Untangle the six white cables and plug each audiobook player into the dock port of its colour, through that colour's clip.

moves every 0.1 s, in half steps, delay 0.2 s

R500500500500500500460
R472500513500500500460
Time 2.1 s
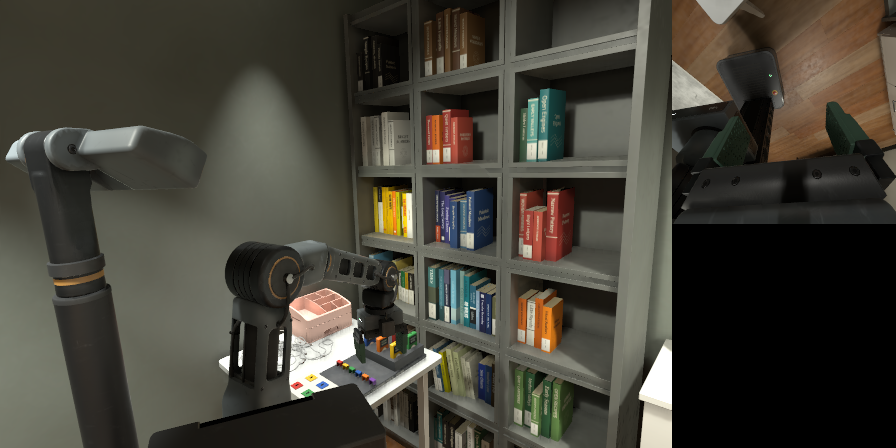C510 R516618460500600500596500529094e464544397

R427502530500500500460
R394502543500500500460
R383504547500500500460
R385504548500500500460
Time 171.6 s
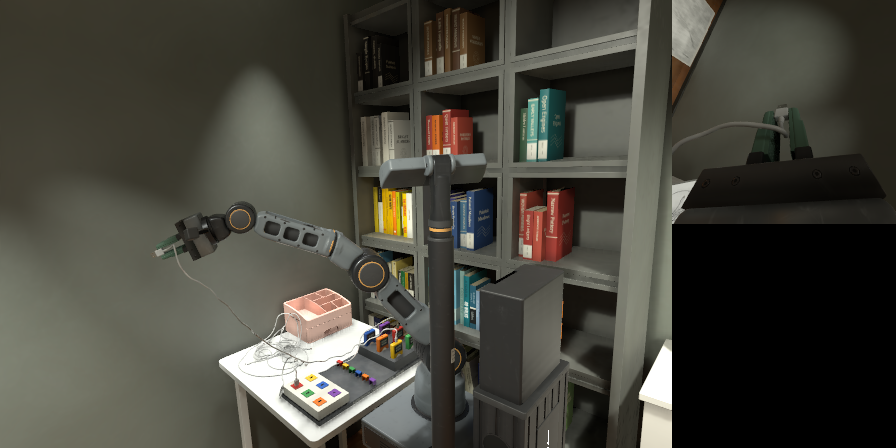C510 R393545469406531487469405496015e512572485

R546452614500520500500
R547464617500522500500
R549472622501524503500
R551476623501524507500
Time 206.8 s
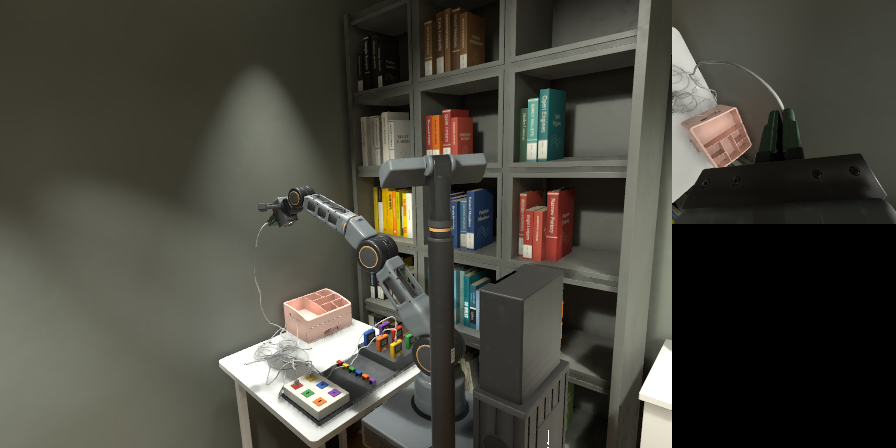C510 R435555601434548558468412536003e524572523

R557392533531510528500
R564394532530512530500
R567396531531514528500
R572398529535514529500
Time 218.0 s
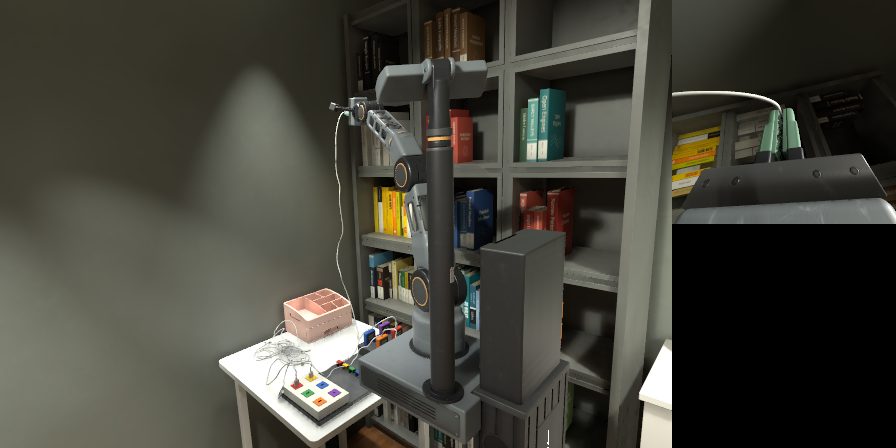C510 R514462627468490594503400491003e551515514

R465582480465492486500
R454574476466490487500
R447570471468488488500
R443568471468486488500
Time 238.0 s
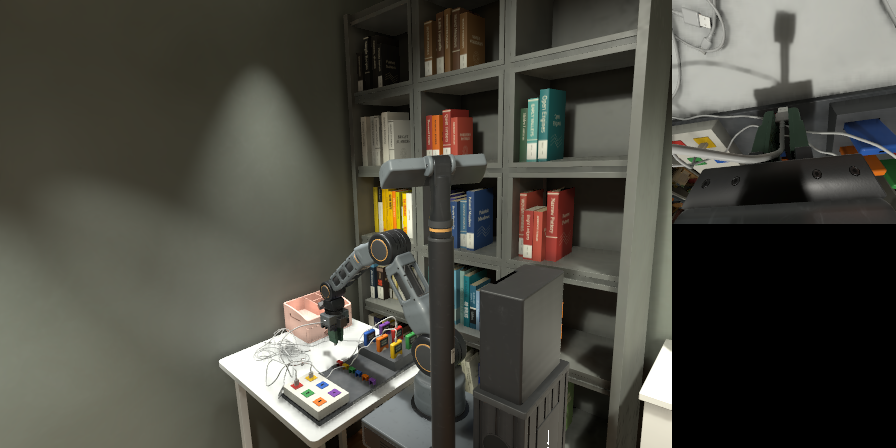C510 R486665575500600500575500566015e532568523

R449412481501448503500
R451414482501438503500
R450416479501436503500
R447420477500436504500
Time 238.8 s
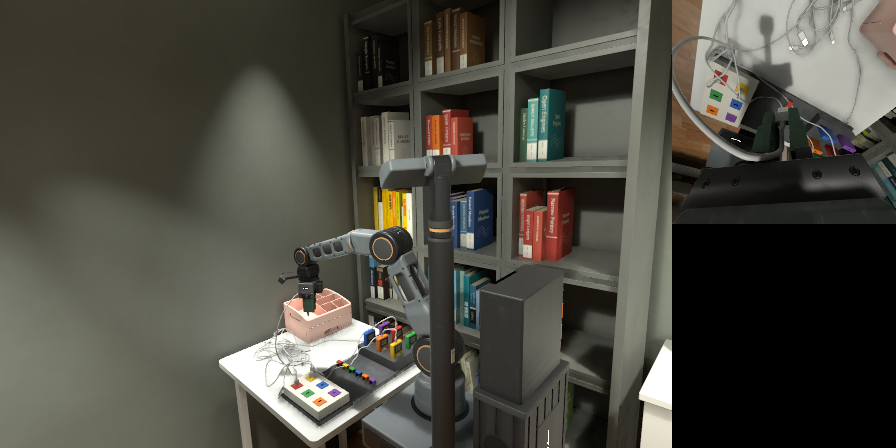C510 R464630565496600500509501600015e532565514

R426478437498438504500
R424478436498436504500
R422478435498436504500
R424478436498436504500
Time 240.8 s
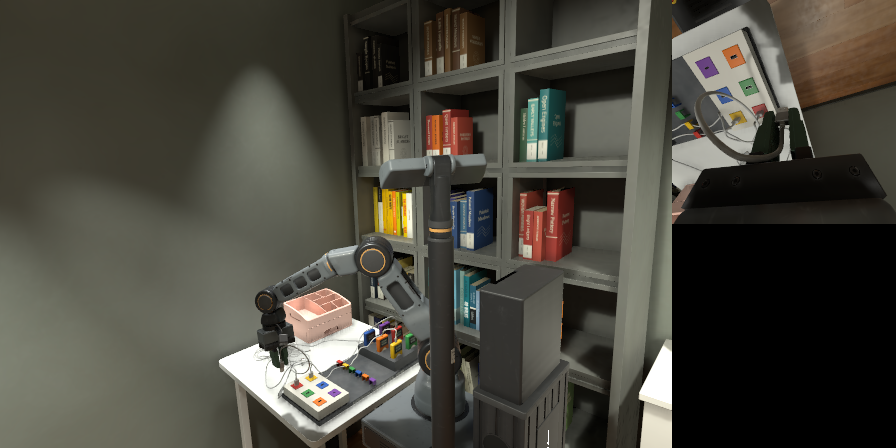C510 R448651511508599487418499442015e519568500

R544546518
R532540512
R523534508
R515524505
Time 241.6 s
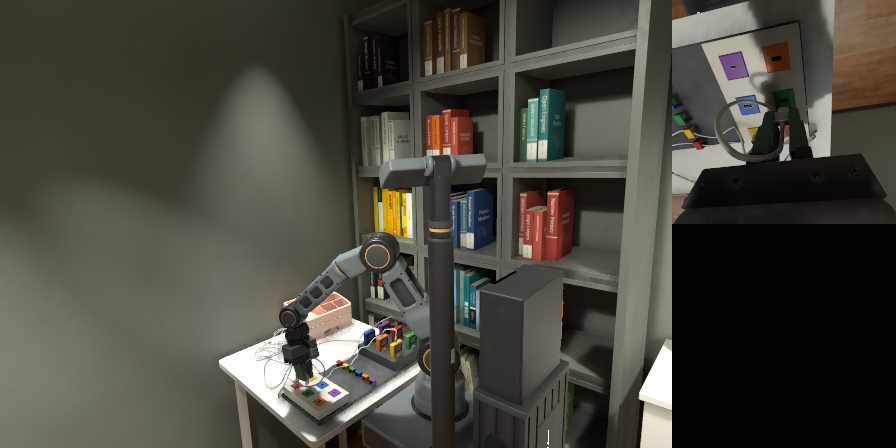C510 R463666517510599488425500434015e523566503

R500500500
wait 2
R500508500502500490500
R499518497507500481500
R497524497510500478500
R497522497510500478500
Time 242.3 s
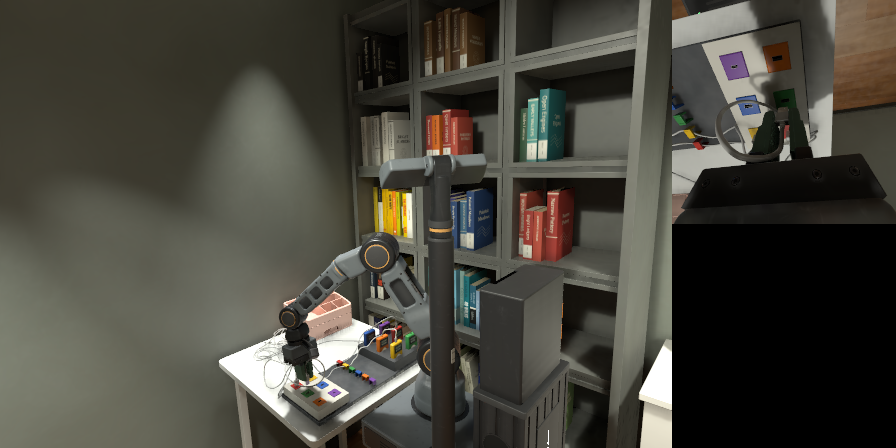C510 R463666517513599489425502434015e522567503

R498518499
R498516499503500495500
hold
hold
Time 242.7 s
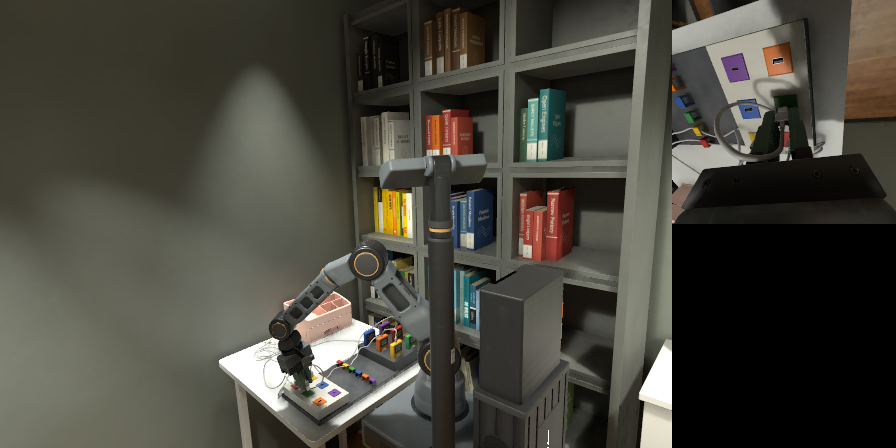C510 R462671517526596495426517435015e515571503

hold
hold
R500506500
R500510500
R500510500
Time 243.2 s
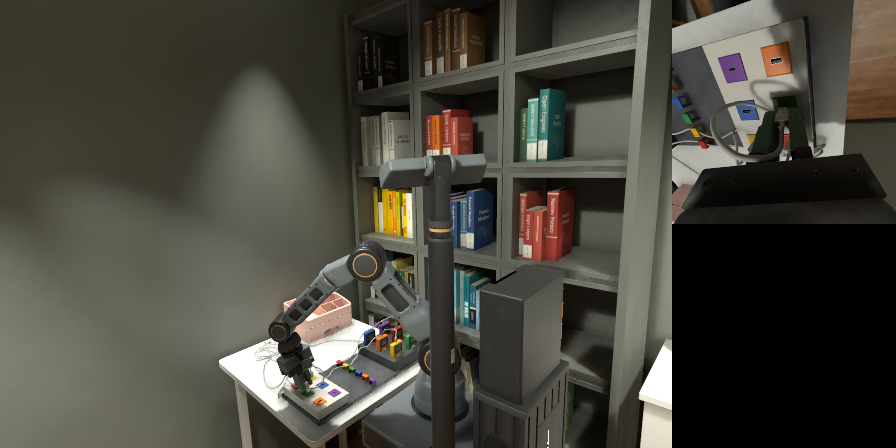C510 R462672517527596495426517435015e514572503

hold
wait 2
R499504502
R498504504
R497504505
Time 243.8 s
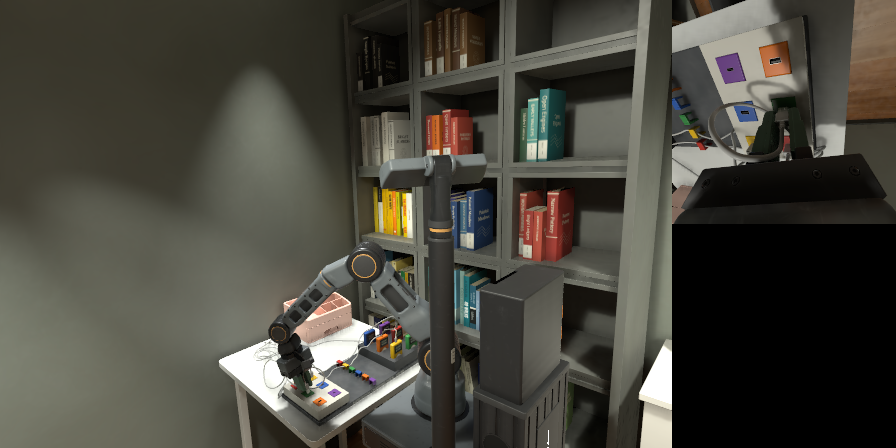C510 R462673517527596495426517435015e513572503

hold
R498504504
R497502503
hold
hold
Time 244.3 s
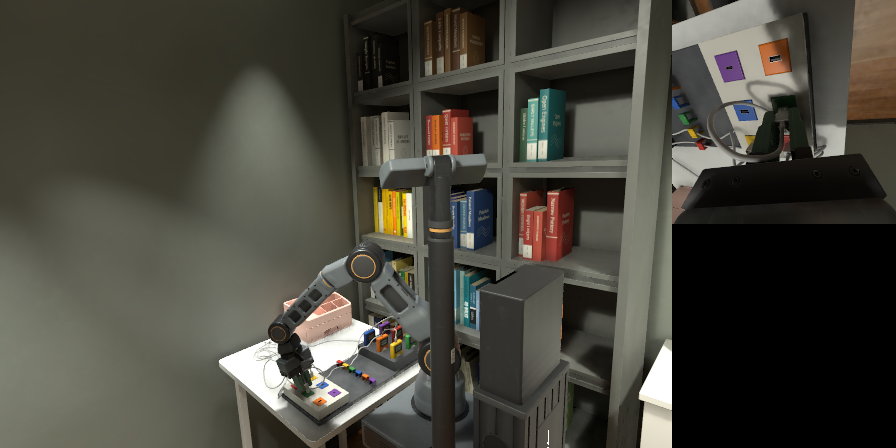C510 R462673517527596495426517435015e513573503

R497502501
R496502498
R497502497
R497502497498500504500
R499504497494500508500
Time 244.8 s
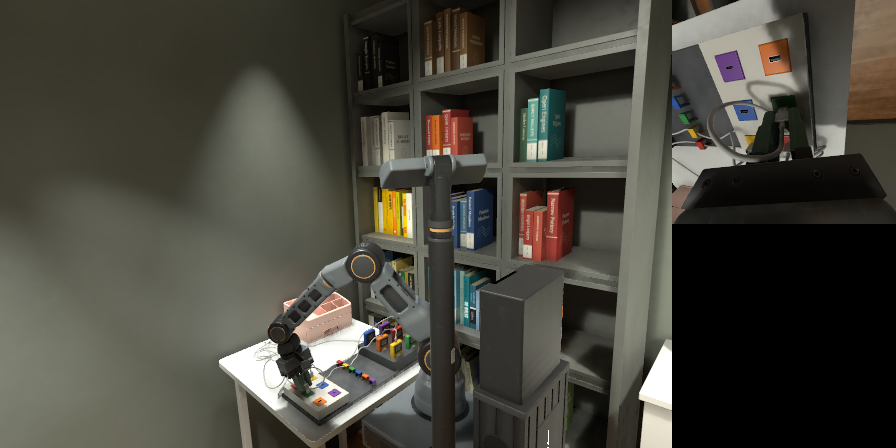C510 R462673517527596495426518435015e513573503

R500502500487500514500
R500502500484500519500
R502500501485500517500
R500500500490500511500
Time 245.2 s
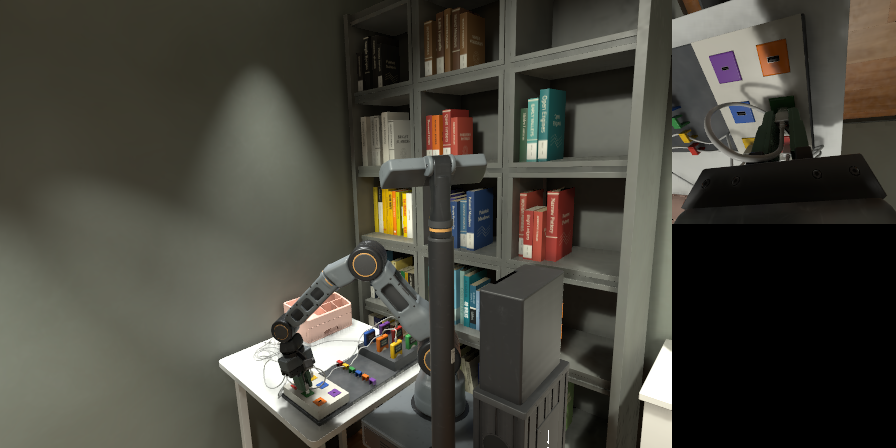C510 R462674517521597489425509434015e514572504

hold
hold
R499504497
R499508497
R499512497
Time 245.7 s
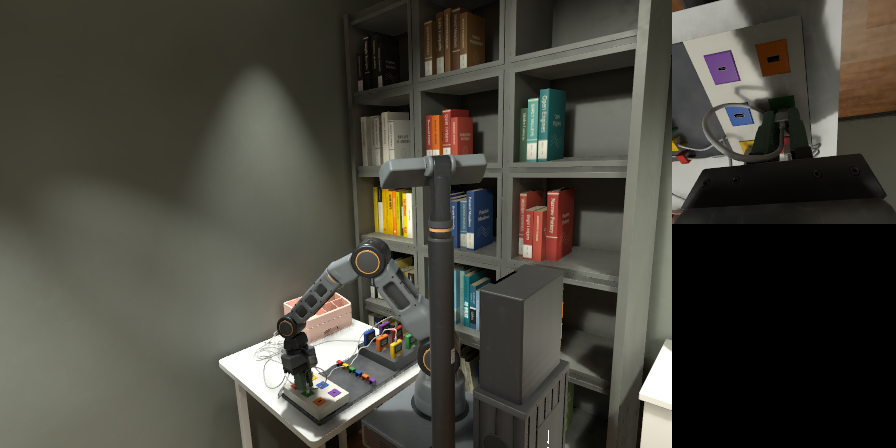C510 R462674517515598484425500434015e517570505

R499514497
R501518498
R500522500
R500526500
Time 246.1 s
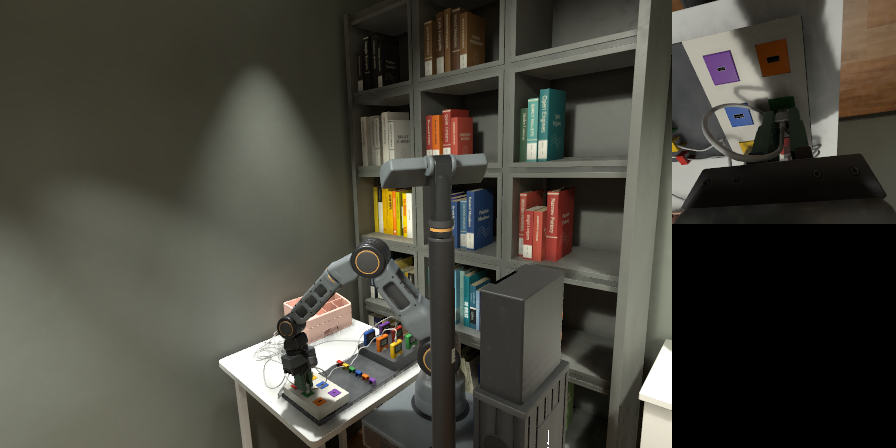C510 R462674517514598484425500434015e516570505

R500530500
hold
hold
hold
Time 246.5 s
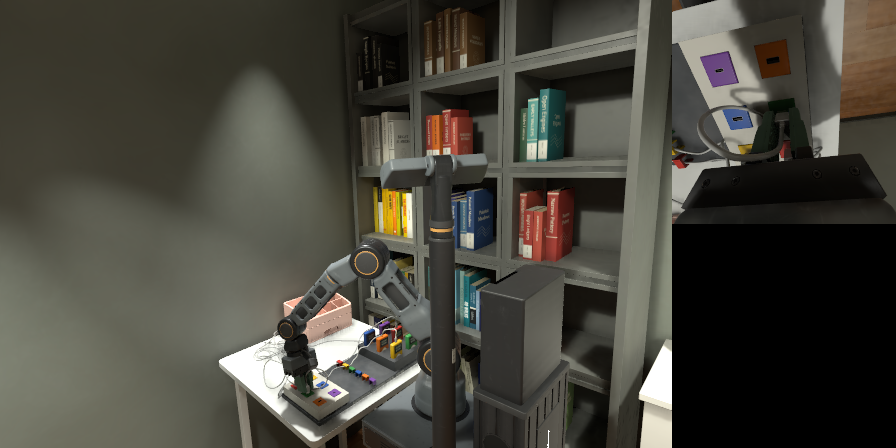C510 R462676517515598483425500434015e516571506

R498510499
R498506499
R500500500
R500496500
hold
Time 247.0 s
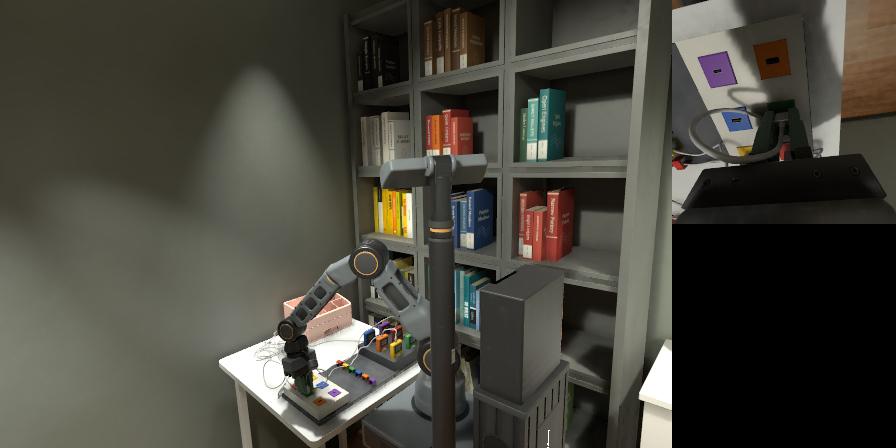C510 R462676517515598484425500434015e516571506

hold
hold
R500498500
R500498500498500499515
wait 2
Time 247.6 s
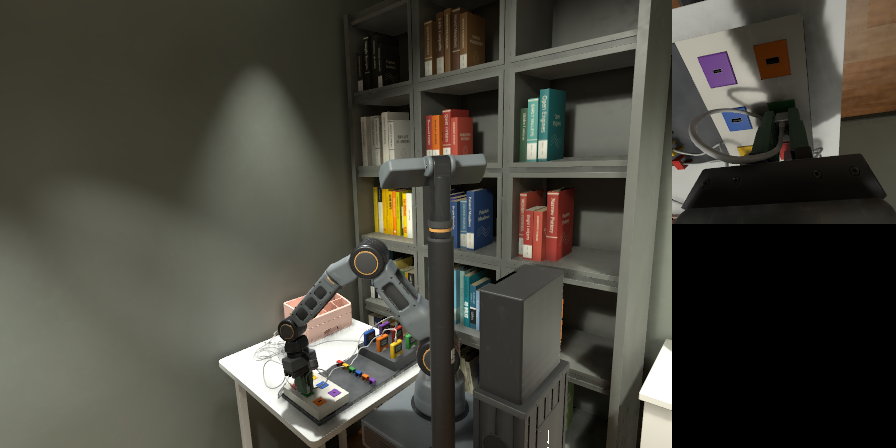C510 R462676517514598484425500434015e516571506

R501500498500500500500
hold
hold
hold
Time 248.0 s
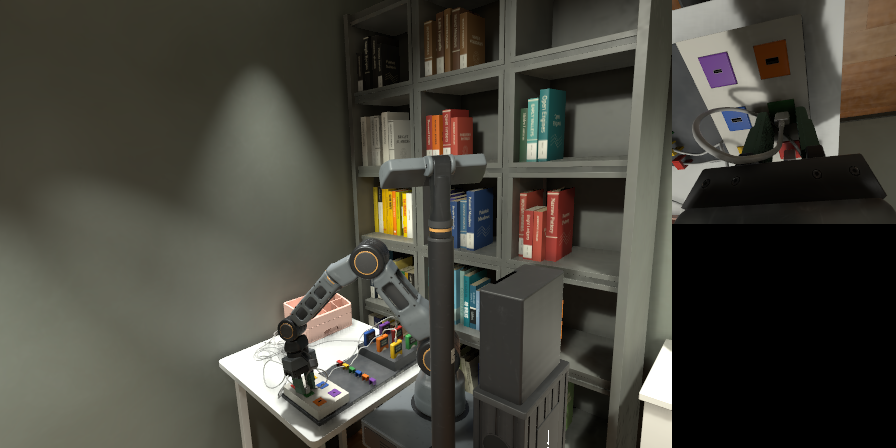C510 R462676517514598484425500434030e516571506

hold
R502460501
R501418503
R499394502
R501398503500500500490
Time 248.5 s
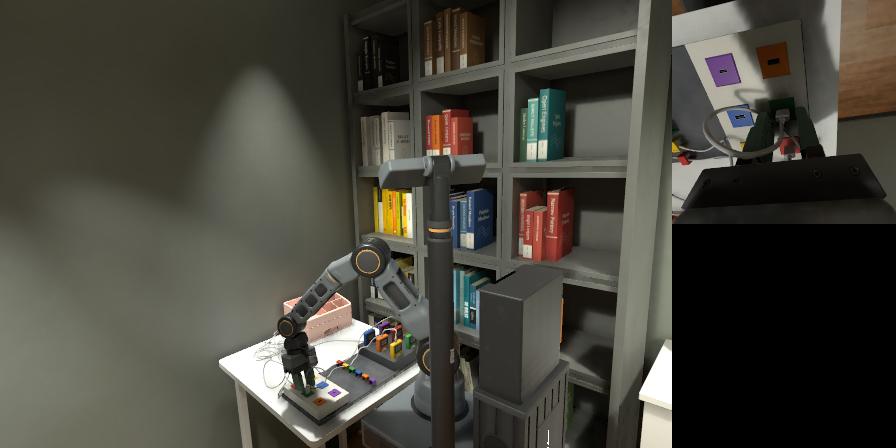C510 R462670517514598484425500434030e517570505

R507402514
R517408534500504500500
R530434569500522500500
R541462596503544499500
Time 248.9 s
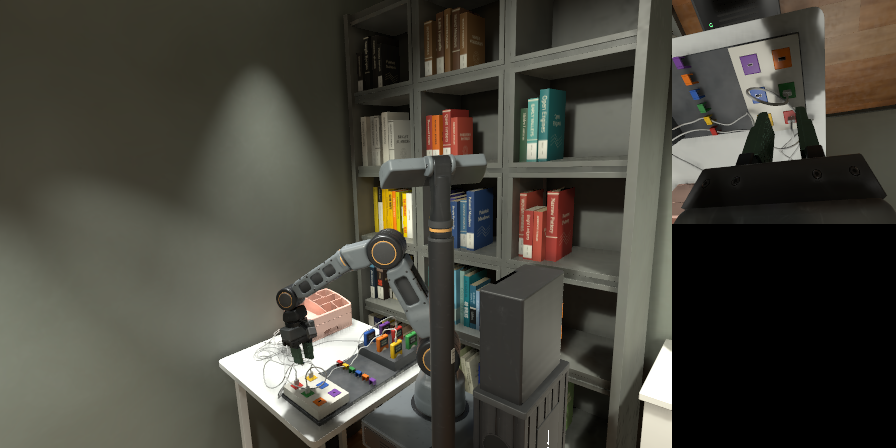C510 R463649519514598484425500434024e528564502

R549486613505562498500
R551496618507572499500
R550502620509576500500
R549504622509578500500
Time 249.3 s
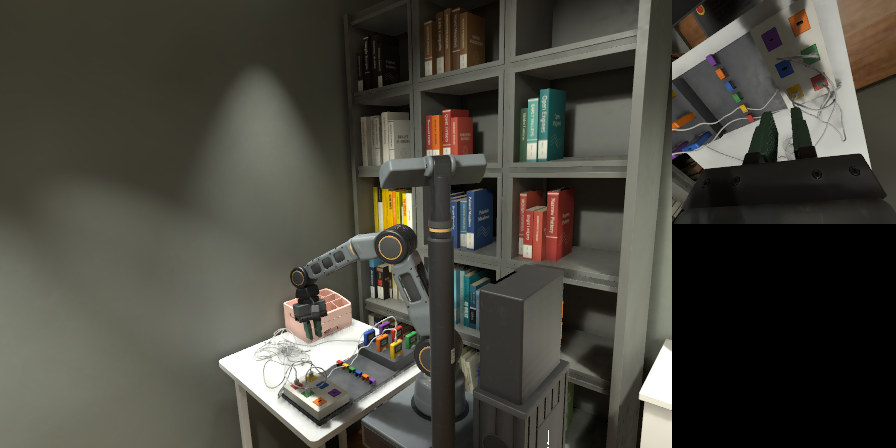C510 R472642539508598482407501463020e534562506

R551504623509578500500
R553502624509578500500
R552502621509578500500
R551504623507578499500
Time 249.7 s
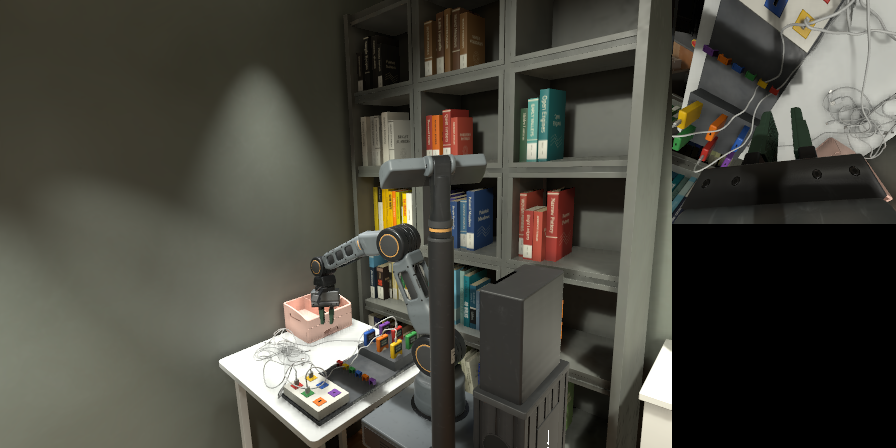C510 R482642564499599486402501517020e537563513

R553504624506578496500
R553506624507580494500
R547518612507580494500
R542536599505580494500
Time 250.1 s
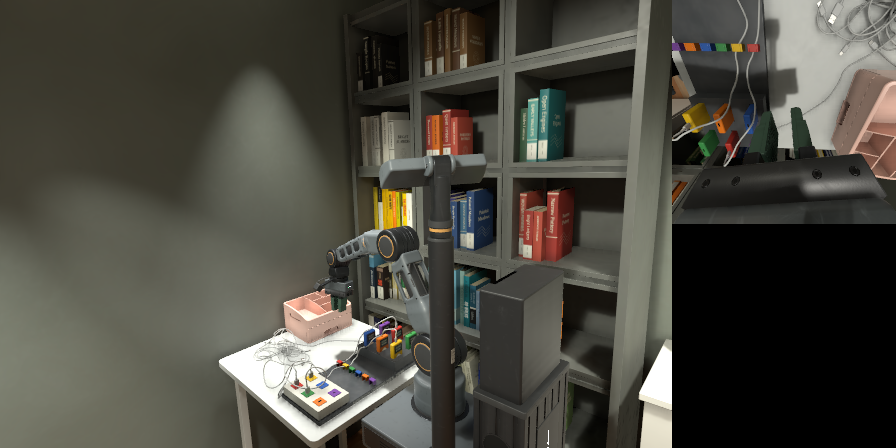C510 R493642590494600492426501567020e538566523

R534566575503580493500
R524594553503580493500
R514612535503580493500
R511618525502574492500
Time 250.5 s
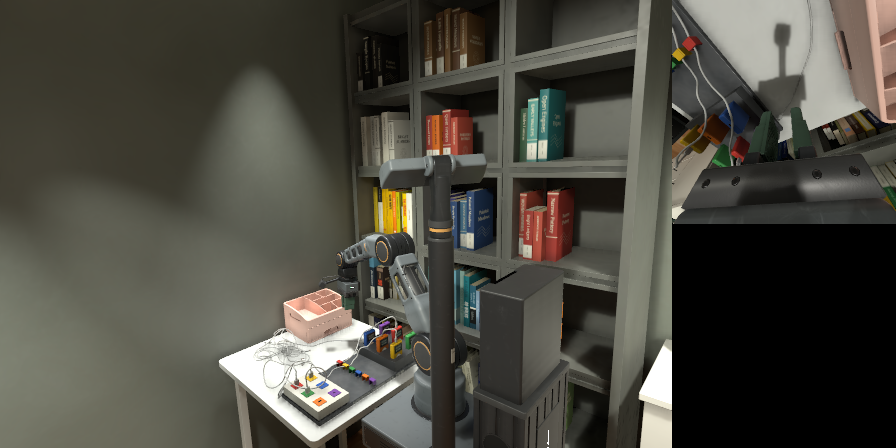C510 R501651608496600498474501596020e538573535

R508606517500548496500
R507590514501520498500
R504564511
R503544508
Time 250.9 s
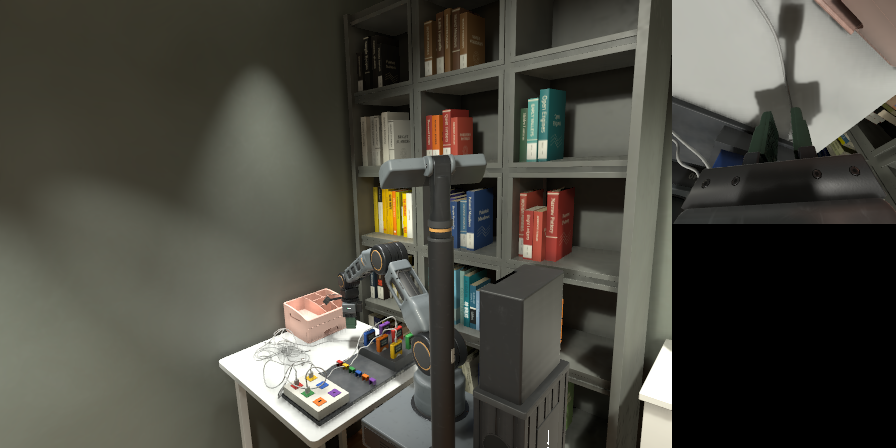C510 R503674613500600499516501599020e535583545

R501520503
R502508501
hold
R500500500
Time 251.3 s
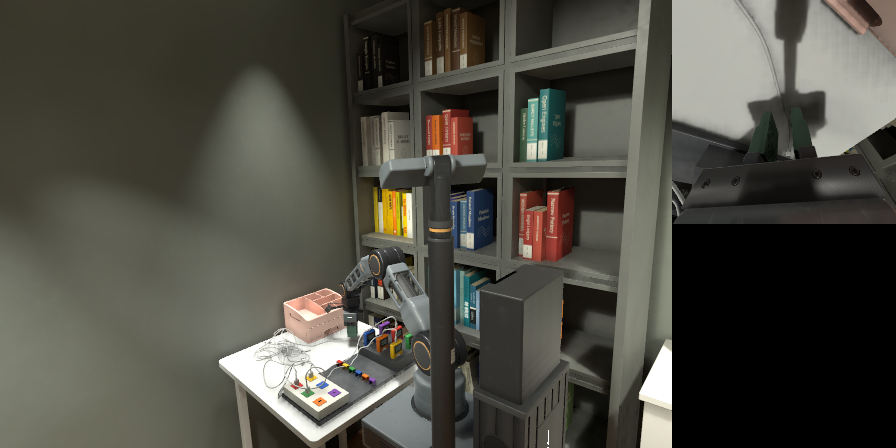C510 R504682614500600499517501599020e533588549

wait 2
R500518500
R500534500
R500540500
R500528500
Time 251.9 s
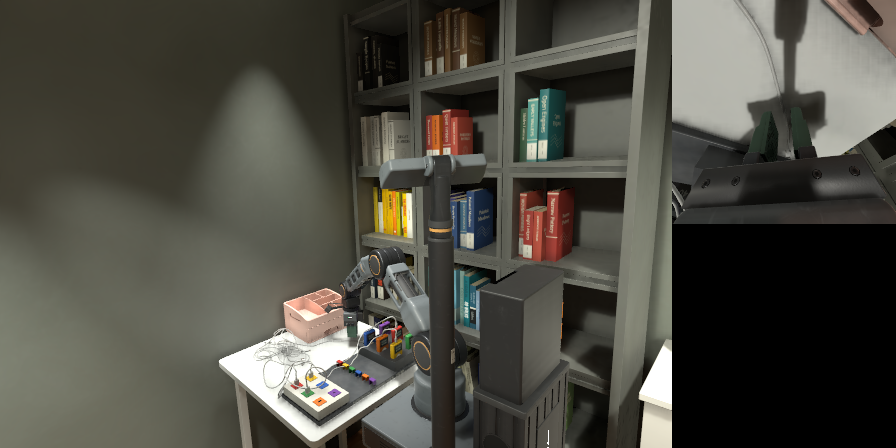C510 R504684614500600500517500599020e533589550

R500516500
hold
hold
R500504500500500500492
